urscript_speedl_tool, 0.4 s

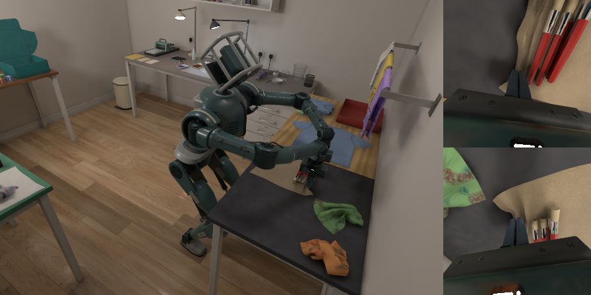R 470 809 909, 7 100 -1, -86 6 51, 2. L 538 812 1029, 2 100 -6, -86 5 51, 2. Base. Camera 1592, 4 57 82, 100 -6 0

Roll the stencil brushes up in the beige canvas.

speedl(in_tool([-0.002, 0.026, -0.037, 0.26, -0.12, 0.00]), a=5) # right
rq_move(255) # right
speedl(in_tool([-0.001, 0.026, -0.040, 0.27, 0.11, 0.03]), a=5) # left
rq_move(255) # left
set_base([0.000, 0.000, 0.000])
